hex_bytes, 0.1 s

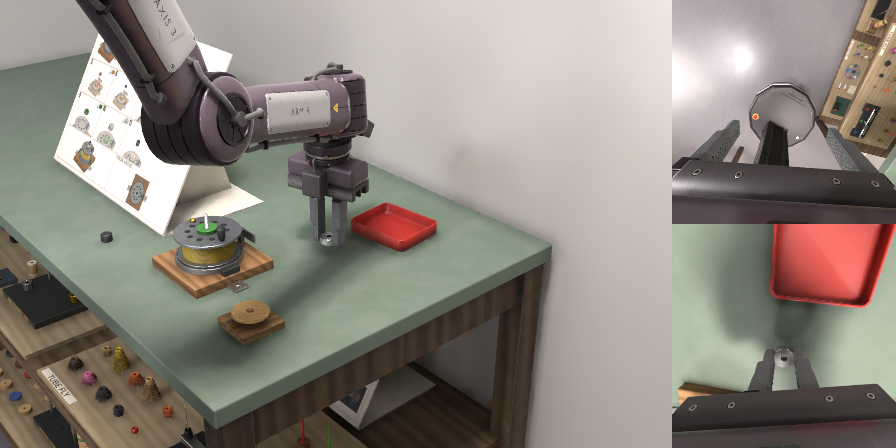R -20 592 1133, 0 100 -1, 84 0 -54, 23. L -657 432 771, 0 100 0, 64 0 77, 110. Base. Camera 623, -1 45 89, 100 2 0

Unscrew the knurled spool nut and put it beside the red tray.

8017FE841800800800EAB800800800800800800000800800800
